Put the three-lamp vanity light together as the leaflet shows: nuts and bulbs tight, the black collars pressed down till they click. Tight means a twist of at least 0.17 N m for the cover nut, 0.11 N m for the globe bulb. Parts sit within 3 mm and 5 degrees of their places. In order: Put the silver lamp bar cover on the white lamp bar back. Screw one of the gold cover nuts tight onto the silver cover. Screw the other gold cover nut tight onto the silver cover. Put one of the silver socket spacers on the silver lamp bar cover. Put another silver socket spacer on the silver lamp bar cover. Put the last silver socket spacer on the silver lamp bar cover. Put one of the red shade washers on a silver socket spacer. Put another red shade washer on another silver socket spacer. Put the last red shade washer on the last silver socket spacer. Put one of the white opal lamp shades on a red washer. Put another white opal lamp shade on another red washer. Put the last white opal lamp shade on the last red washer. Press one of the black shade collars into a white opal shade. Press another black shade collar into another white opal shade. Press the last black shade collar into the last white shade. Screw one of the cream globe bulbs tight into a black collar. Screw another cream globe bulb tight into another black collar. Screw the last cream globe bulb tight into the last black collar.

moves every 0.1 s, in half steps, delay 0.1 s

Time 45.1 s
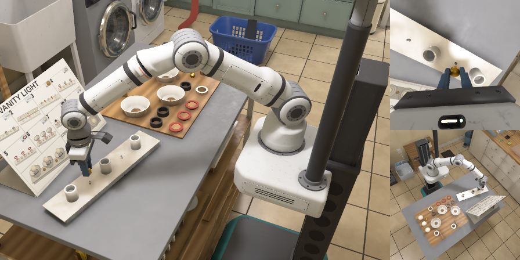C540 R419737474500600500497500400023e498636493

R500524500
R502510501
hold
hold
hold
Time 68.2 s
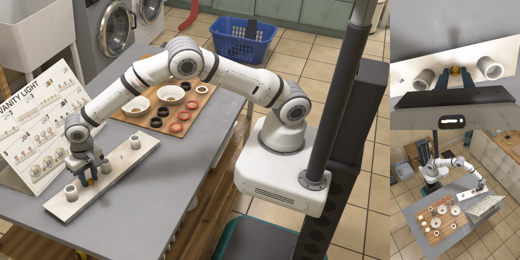C540 R419747474500600500449500414031e495640492

R500500500500390500500
R500498500500430500500
R500500500500472500500
hold
hold
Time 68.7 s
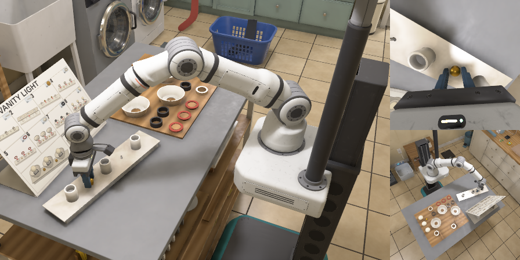C540 R419747474500600500498500400031e495640492

R502498501500500500500
R503498499500500500481
hold
hold
hold
hold
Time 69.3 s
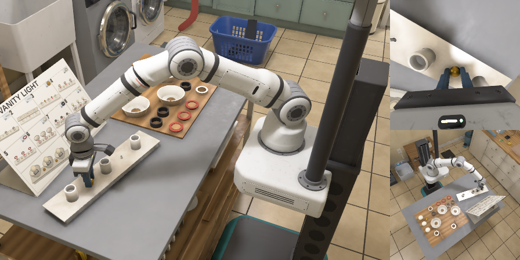C540 R419747474500600500498500400024e495639492

hold
R500498500500508500500
R500498500500546500500
R500498500500588500500
R500498500500612500500
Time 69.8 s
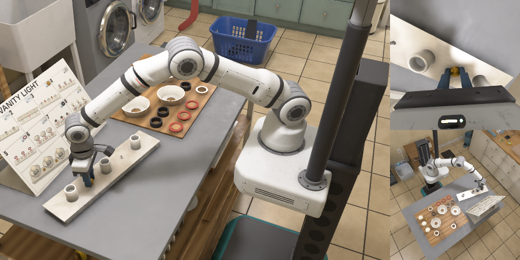C540 R419747474500600500478500402023e495639492

R499498502500616500500
R499498502500616500500
R499500502500618500500
R499500502502618501500
R499500502502618501500
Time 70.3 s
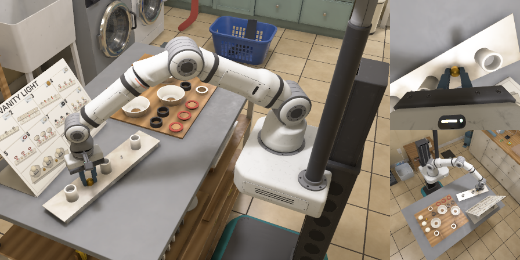C540 R419747473500600499402500478023e495640492

R501500503500618500500
R501500503500618500500
R501500503500616500500
R501500503502616501500
R502500501502618501500
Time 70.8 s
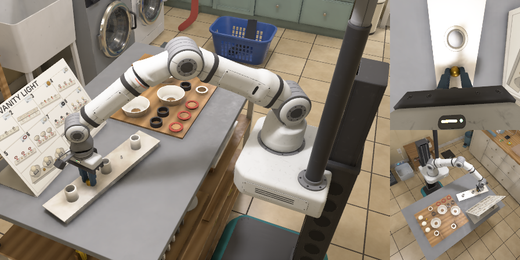C540 R419747474500600499431501573023e495640492

R502500501502618501500
R502500501500618500500
R502500501500616500500
R502500501500616500500
R502500501500618500500
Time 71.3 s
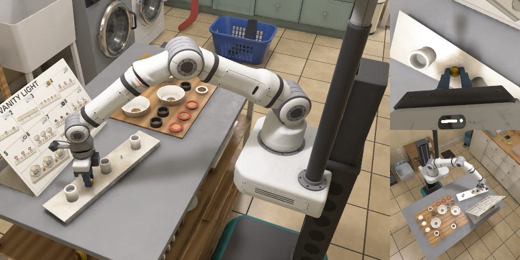C540 R419747474500600499517501599023e495639492

R502500501500618500500
R503500499500618500500
R503500499500618500500
R503500499500618500500
R503500499500616500500
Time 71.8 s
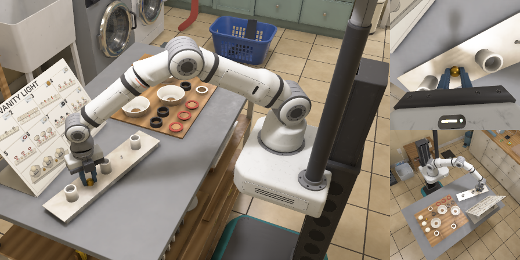C540 R419747474500600500594500535023e495639492

R501500498500616500500
R501500498500618500500
R501500498500618500500
R501500498500618500500
R500500500500610500500
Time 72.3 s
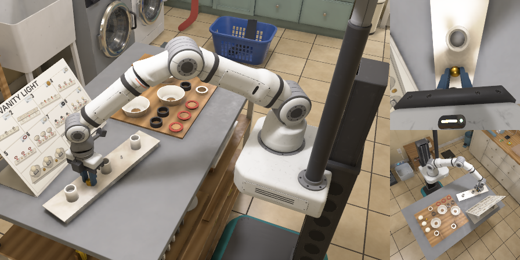C540 R419747474500600500571500430023e495640492

R500500500500572500500
R500500500500528500510
R500500500500504500508
hold
hold
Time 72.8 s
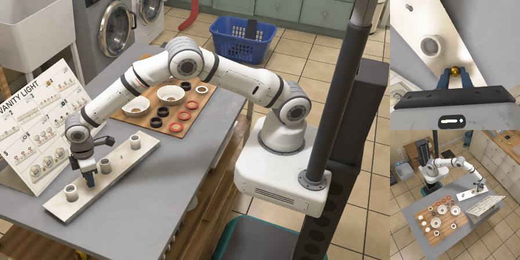C540 R419747474500600500546500411033e495640492

R500498500500492500500
R500498500500454500500
R500500500500412500500
R500500500500388500500
R500500500500384500500
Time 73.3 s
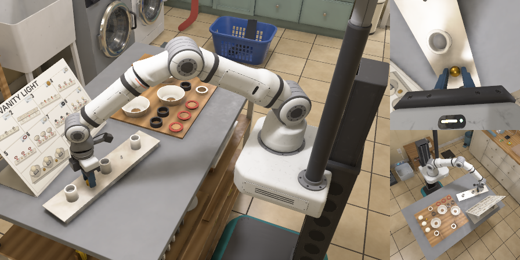C540 R419747474500600500577500436031e495640492

R500500500500384500500
R500500500500382500500
R500500500500382500500
R500498500500382500500
R502498501500384500500
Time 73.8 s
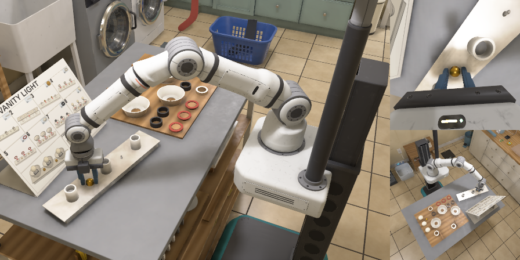C540 R419747474500600500594500534031e495639492

R502498501501384498500
R500500500501382498500
R500500500498382499500
R500500500498382499500
R500500500500384500500
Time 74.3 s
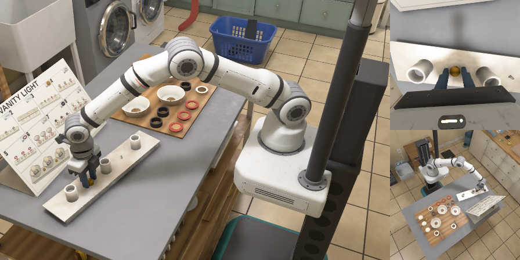C540 R419747474500600499509501600031e495639493

R501500498500384500500
R501500498500382500500
R502498501500382500500
R500498500500382500500
R500500500500384500500
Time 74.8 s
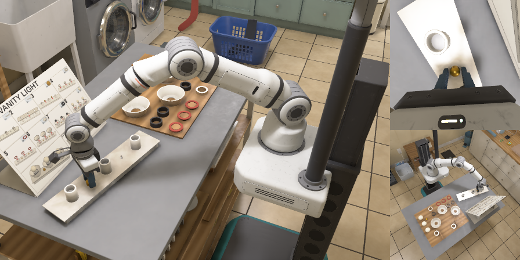C540 R419747474500600499419500558031e495639492

R500500500500384500500
R500500500500382500500
R500500500500382500500
R500500500500382500500
R500500500500384500500
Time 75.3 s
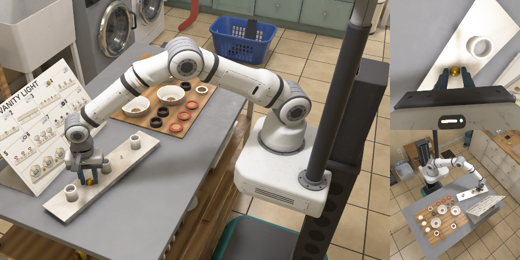C540 R419747474500600500405500470031e495640492

R500498500500384500500
R500500500500382500500
R502500501500382500500
R502500501500390500500
R500498500500428500500
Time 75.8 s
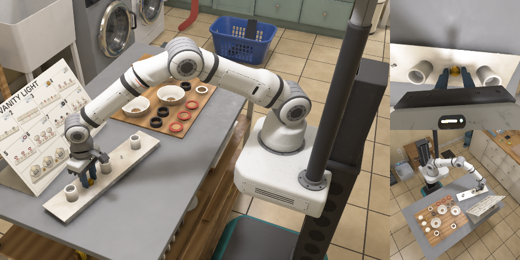C540 R419747474500600500486500401031e495640492

hold
hold
hold
R500500500498500499481
hold
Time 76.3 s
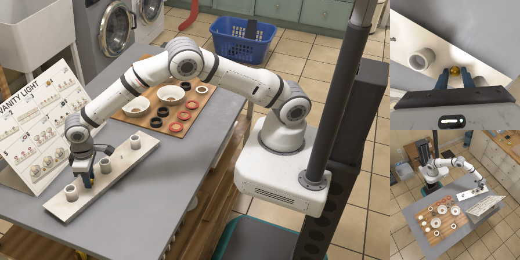C540 R419747474500600500499500400031e495640492

R500500500500500500500
hold
hold
hold
R502500501500524500500
R502500501500566500500
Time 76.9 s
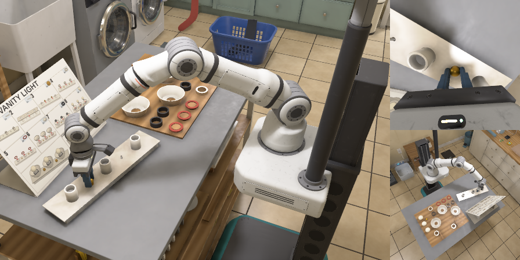C540 R419747474500600499498499400024e495640492

R502500501500598500500
R502500501500608500500
R502500501500610500500
R502500501502610501500
R502500501502610501500
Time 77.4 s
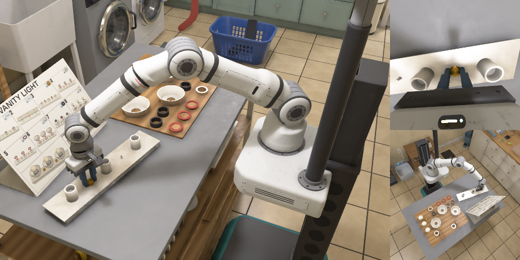C540 R419747474500600499417500445024e495640492

R502500501500610500500
R500500500500610500500
R500500500500610500500
R500500500500600500500
R500500500500582500500
